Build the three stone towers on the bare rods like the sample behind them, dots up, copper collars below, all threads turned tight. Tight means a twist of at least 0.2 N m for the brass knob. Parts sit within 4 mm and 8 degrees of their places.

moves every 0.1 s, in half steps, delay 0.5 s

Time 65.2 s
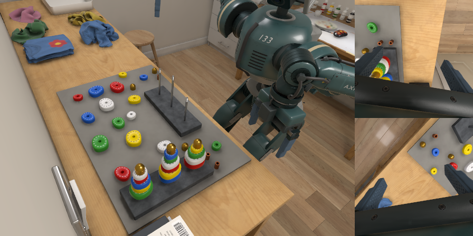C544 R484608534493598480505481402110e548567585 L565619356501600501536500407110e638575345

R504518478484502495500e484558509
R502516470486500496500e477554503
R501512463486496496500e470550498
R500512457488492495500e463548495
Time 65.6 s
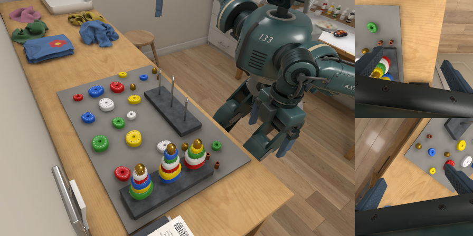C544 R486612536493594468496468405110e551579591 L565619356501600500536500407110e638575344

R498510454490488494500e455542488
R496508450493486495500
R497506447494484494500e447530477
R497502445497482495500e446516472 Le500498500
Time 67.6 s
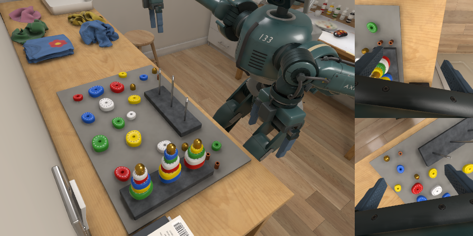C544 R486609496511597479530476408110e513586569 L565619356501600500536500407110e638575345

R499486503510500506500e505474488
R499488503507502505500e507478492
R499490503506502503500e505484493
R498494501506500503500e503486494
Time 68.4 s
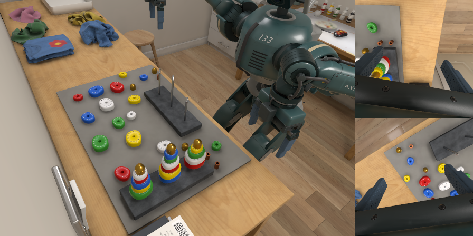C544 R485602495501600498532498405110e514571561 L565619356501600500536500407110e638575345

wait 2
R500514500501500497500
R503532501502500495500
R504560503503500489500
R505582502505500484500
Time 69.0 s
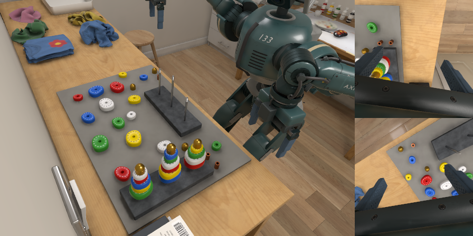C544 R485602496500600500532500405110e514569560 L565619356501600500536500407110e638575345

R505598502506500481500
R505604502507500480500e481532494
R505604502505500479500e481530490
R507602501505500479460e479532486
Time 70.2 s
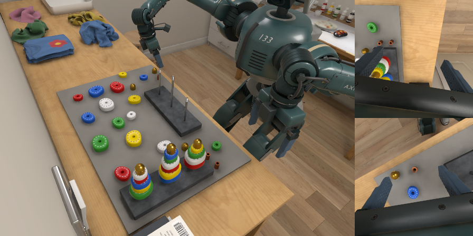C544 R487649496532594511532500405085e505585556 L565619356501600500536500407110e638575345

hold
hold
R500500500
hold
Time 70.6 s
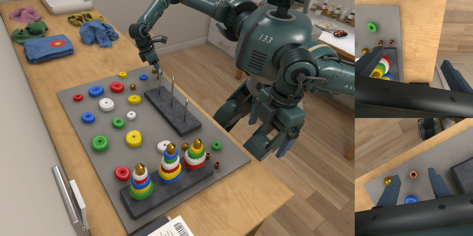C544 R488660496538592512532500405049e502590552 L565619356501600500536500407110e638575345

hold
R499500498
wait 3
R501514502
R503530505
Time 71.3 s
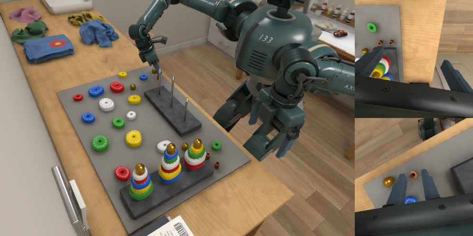C544 R488660496539591512532499405029e501590552 L565619356501600500536500407110e638575345

R504538507
R503538505
R499530503
R500518500500500500471
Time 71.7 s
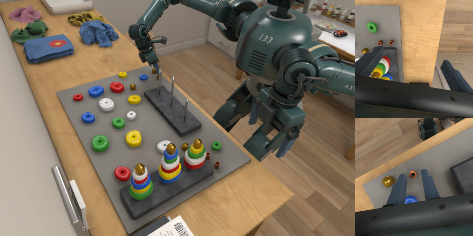C544 R488660496539591512532499405029e501590552 L565619356501600500536500407110e638575345

R500508500
hold
hold
R500498500
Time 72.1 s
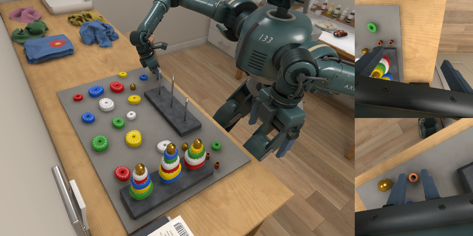C544 R488668497539591513532500405029e501593552 L565619356501600500536500407110e638575345

R499486498500502500500
R499466494
R499436478500504500500
R497414461500508500500e498458479
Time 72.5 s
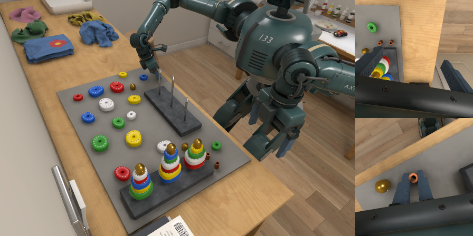C544 R488670497539591512532500405015e501594552 L565619356501600500536500407110e638575345

R497402447500512500500
R496398441500512500500
R497400436502512499500
R496404429502512499500
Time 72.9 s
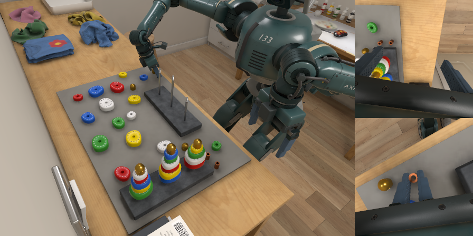C544 R488665496539591512531499405015e501593552 L565619356501600500536500407110e638575345

R496420429500512500500
R496438434500510500500e497468445
R498462449500506500500
R499484464
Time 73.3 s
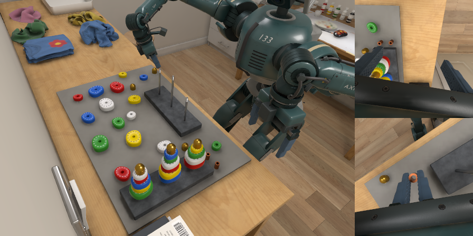C544 R487644485539592509523500403015e500585547 L565619356501600500536500407110e638575345

R499498482
hold
hold
hold
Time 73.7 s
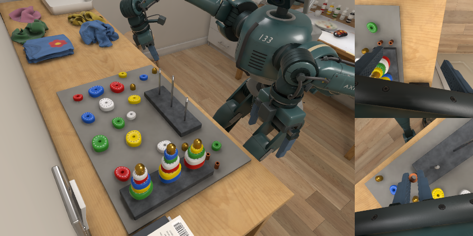C544 R487627470540591506515500401015e499577534 L565619356501600500536500407110e638575345

hold
R503500494
R508502485
R515504476
R519506472
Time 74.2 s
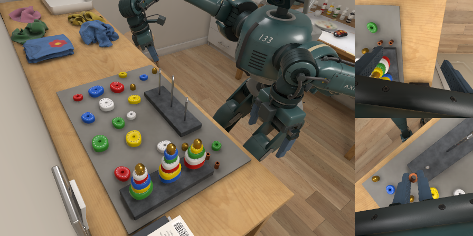C544 R487627467540591506515500401015e498576530 L565619356501600500536500407110e638575345

R516510475
R511512483
R504514491
R501518497
R500522500
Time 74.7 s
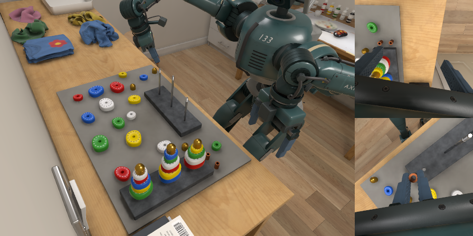C544 R488627464540591506515500401015e498576528 L565619356501600500536500407110e638575345

R500526500
R500536500e496512502
R500546500e496514502
R500560500e495522503
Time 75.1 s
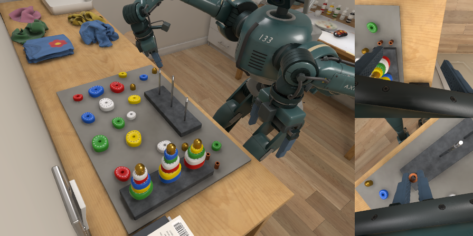C544 R491629460540591506515500401015e498577525 L565619356501600500536500407110e638575345

R500570500e493528499
R500572500e492532498
R500570500498500501500e493532499
R502566499e494530497
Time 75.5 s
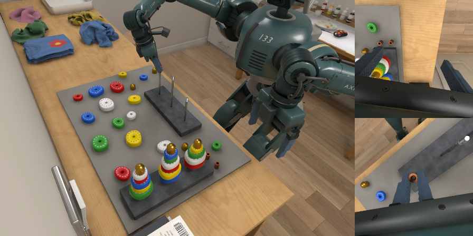C544 R491635460540591506515500401015e497579525 L565619356501600500536500407110e638575345

R503558501e495524496
R500542500
R500526500500500500510
hold
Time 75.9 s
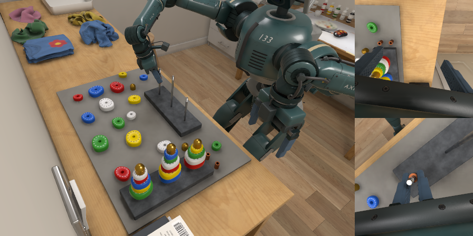C544 R490650460540591506515500401015e495585525 L565619356501600500536500407110e638575345

R500502500
hold
hold
hold
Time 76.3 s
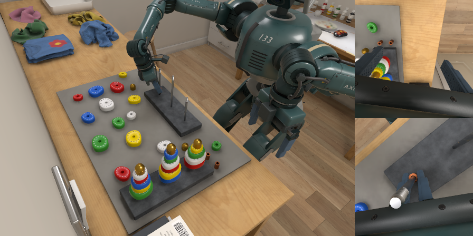C544 R490662460540592506515500401015e494591524 L565619356501600500536500407110e638575345

R500482500
R500460500
R498428501
R498400501
R499384503502502499500e513448507
R497378506502504499500e516442505
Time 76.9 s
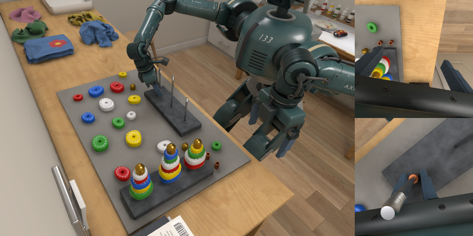C544 R490663460540592506515500401025e494591524 L565619356501600500536500407110e638575345

R489382522500510500500e519448522
R480394543500518500500e520460541
R471414564500528500500e521470557
R463434579502534499500e523482567
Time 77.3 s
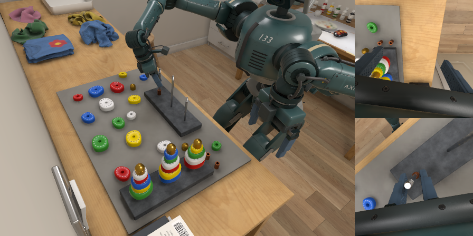C544 R490649460540592505515499401025e495585526 L565619356501600500536500407110e638575345

R459456592502534499500e524494574
R457474598500534500500
R460488594500528500500
R464498585502522499500
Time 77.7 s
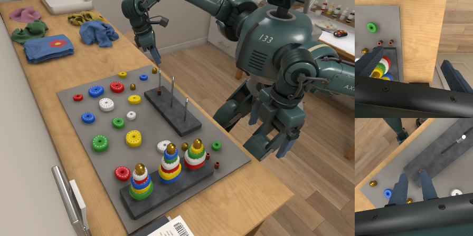C544 R488624465540592503507500400025e499574531 L565619356501600500536500407110e638575345

R473502560502512499500
R482504539
R492504518
R498502505500500500500
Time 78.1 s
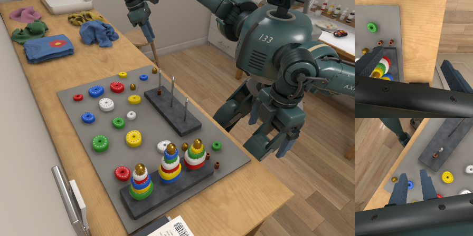C544 R480613484540592492482499402025e504573546 L565619356501600501536500407110e638575345

hold
hold
hold
hold
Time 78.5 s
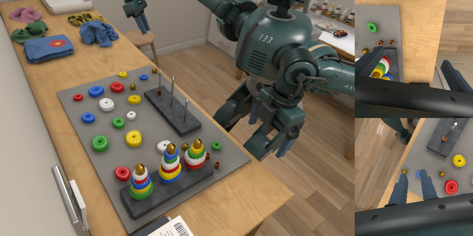C544 R474613498539591488471500404025e507576554 L565619356501600500536500407110e638575345

hold
L496500500499500503500
L494500501499498507500
L489498501501498511500
L485498501500498513500e509508500
L481496503500496516500e510506501
L480494504499496519500e511516499
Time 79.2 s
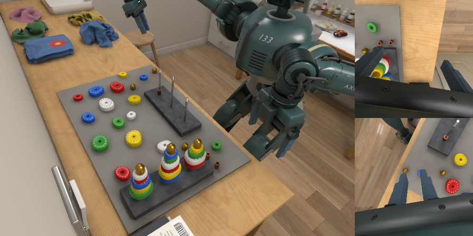C544 R474613498539591488471500404025e507576555 L565619356501600500536500407110e638575345

L472494503499496523500e510522497
L466490505499496528500e512522498
L462486505501494531500e510526497
L456482503500494534500e509528495
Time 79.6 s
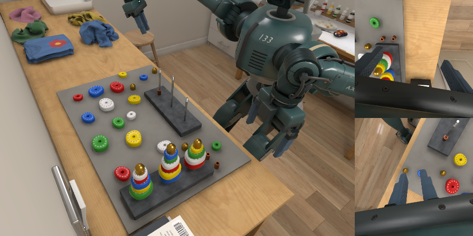C544 R474613498539591488471500404025e507576555 L563619356493600501537503407110e639577344

L448476501500494538500e506530494
L442468497500494543500e503534494
L434460495500496547500e501536493
L429452490501496552500e496538493
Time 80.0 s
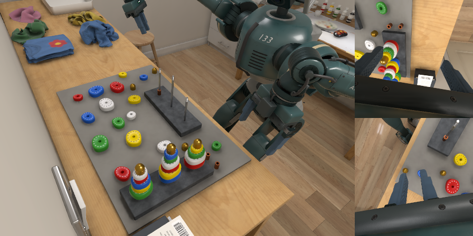C544 R474613498539591488471500404025e507576555 L557618357477597499539509408110e641581344

L424442486500496555500e488538491
L421428484497496558500e484536488
L421418484496498561500e480530488
L423408487494502565500e478528489
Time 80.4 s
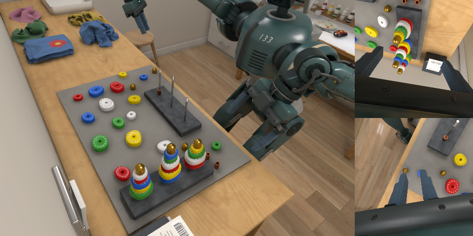C544 R474613498539591488471500404025e507576555 L546613357451587498539520410110e643587343

L429400495490506567500e474526489
Re502498499 L439396510487512564500e469522489
L450392529484516563500e462516489
Re500500500 L457380550480524568500e456510490
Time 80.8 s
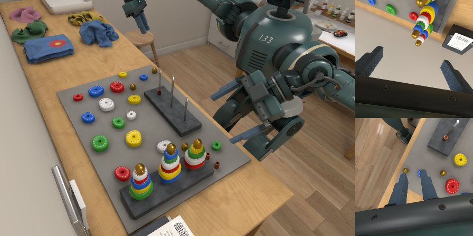C544 R474613498539591488471500404025e507576555 L530600355421561496531534411110e641596341

L470390571477530562500e455504488
Re500502500 L487402589471534556500e452496492
Re500504500 L500416609466538555500e451488493
L513432625461542550500
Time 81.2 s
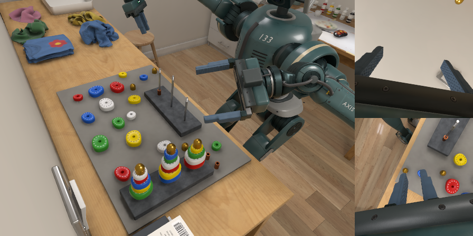C544 R474613498539591488471500404025e507576555 L515581354402520497510538408110e635602338

L524456637453546543500
L535480640447548540500e454466500
L543510643441550534500
L547544634434552524500
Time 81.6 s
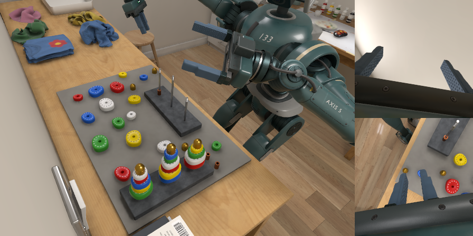C544 R474613498539591488471500404025e507575555 L508557368405476519476519405110e624603336

L549572617428550518500
L548598590423544512500e474444511
L546618564417540506500e481438515
Re502492499 L541628530415534498500e484438517
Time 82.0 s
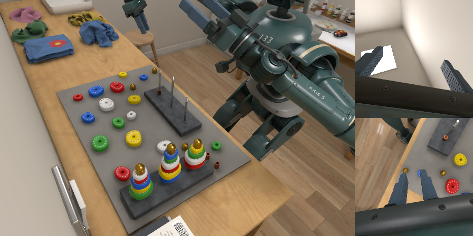C544 R474613498539591488471500404025e507576555 L512546397430460558447475419110e614597335

L536632494414528492500e490440519
L531624461412520488500e495442521
L529606435413512486500e499444523
L525584416415506485500e503446523
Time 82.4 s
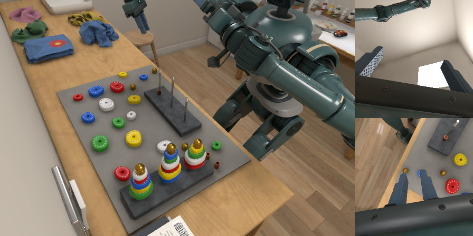C544 R474613498539591488471500404025e507576555 L522561422462492592432435466110e607587337

L524558405420498486500e508450523
L521534400425492491500
L519514404431488494500
L515496410437484497500
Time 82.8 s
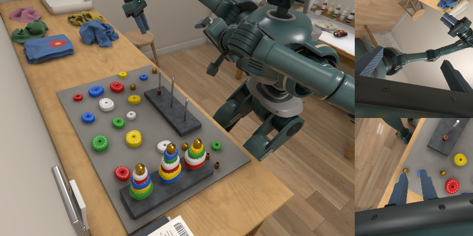C544 R474613498539591488471500404025e507575554 L530588422483551584427436524110e605575341

L513484418443482499500
L511476428449480502500
L512470437455482506500e510484510
L512466446463482506500e508490507
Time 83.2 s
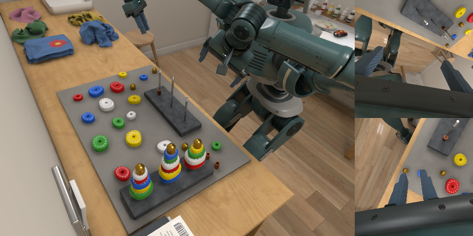C544 R474613498539591488471500404025e507575554 L536601402490591540422468554110e606565345

L509468454467484506500
L510470463472486506500
L507474471478488505500
L505480479484490504500
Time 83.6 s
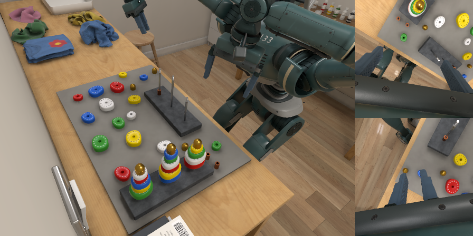C544 R474613498539591488471500404025e507575554 L539598384488599497414491551110e609558349

L504486486490494503500
L503494494
L501498497498500501500
hold
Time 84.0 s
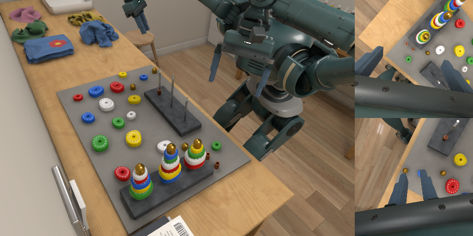C544 R474613498539591488471500404025e507575554 L541591373485595471409499542110e611556351

hold
hold
L500518500
L500540500
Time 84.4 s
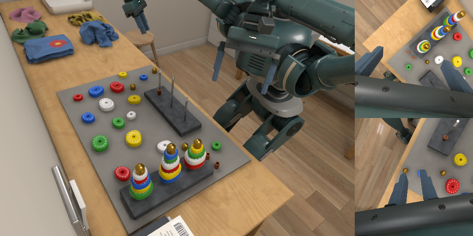C544 R474613498539591488471500404025e507575554 L542588370485592463407500537110e612554352

L500574500
L500600500
L500618500
L501624502
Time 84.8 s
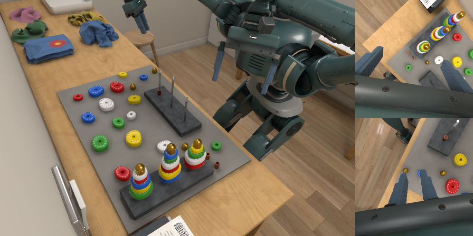C544 R474613498539591488471500404025e507575555 L542588370485591462407500537110e612554352

L501626502500498500500e476552472
L500626500500498500460e470548478
L500624500500500500460e471556475
L503622501500500500460e468570474
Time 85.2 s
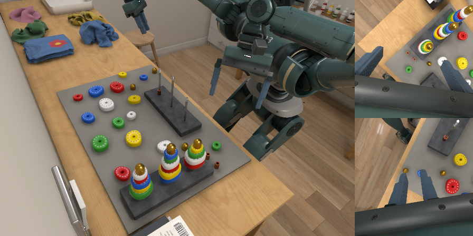C544 R474613498539591488471500404025e507575555 L542603370485591462407500537110e612559348

L500612500500500500460e468570479
L500600500500500500460e475558484
L500570500501500502460e483546493
L500542500500500500461e492532493
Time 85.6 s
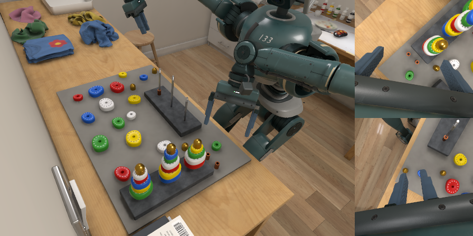C544 R474613498539591488471500404025e507575555 L542630370485591462407500536104e607569343

L500518500e495514498
L500506500e501502497
Le502498499
hold
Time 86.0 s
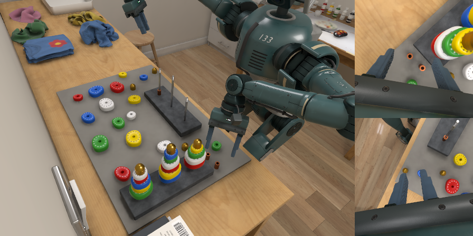C544 R474613498539591488471500404025e507575555 L542654370486591462407501537068e600583339

hold
hold
hold
hold
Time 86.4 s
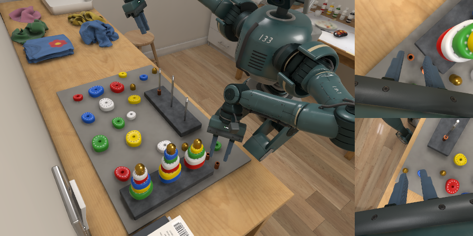C544 R474613498539591488471500404025e507575554 L542660370486591462407501537032e598587338

L499498498
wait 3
L502518499
L504534500
L506546499
